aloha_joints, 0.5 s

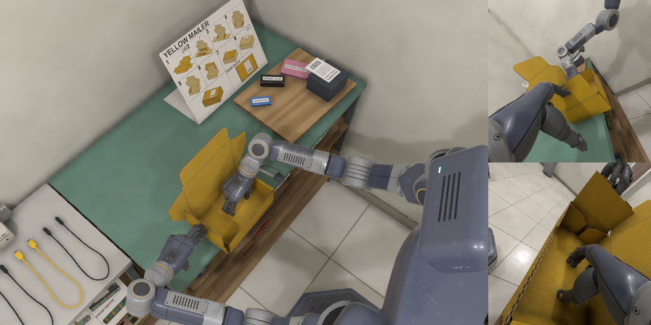R joints 13 45 -43 53 63 -75 -70, 548 -43 797, 1 -1 -100, 8 100 0, 58, tips 15 10 125, 24 84 125, 7 82 125, -10 41 64, -21 39 58. L joints 15 37 13 63 59 -107 -88, 525 186 896, 10 -46 -88, -17 86 -47, 96, tips 15 12 123, 23 -103 125, 7 -107 125, -10 -40 66, -21 -39 59. Torso joints 590. Base. Camera 148 424 2039, 33 -41 -85, -78 -63 0
[0.264, 0.640, 0.220, 1.103, 1.032, -1.874, -1.536, 1.00, 0.015, 0.012, 0.123, 0.023, -0.103, 0.125, 0.007, -0.107, 0.125, -0.010, -0.040, 0.066, -0.021, -0.039, 0.059, 0.228, 0.790, -0.753, 0.930, 1.103, -1.309, -1.227, 0.60, 0.015, 0.010, 0.125, 0.024, 0.084, 0.125, 0.007, 0.082, 0.125, -0.010, 0.041, 0.064, -0.021, 0.039, 0.058, 0.590, 0.000, 0.000, 0.000]

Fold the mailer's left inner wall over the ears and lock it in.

[0.227, 0.629, 0.228, 1.095, 1.070, -1.849, -1.535, 1.00, 0.016, 0.012, 0.123, 0.024, -0.108, 0.124, 0.007, -0.107, 0.125, -0.010, -0.040, 0.066, -0.021, -0.039, 0.059, 0.225, 0.780, -0.753, 0.903, 1.105, -1.297, -1.251, 0.60, 0.015, 0.010, 0.125, 0.024, 0.083, 0.126, 0.007, 0.083, 0.125, -0.010, 0.041, 0.065, -0.021, 0.039, 0.058, 0.589, 0.000, 0.000, 0.000]
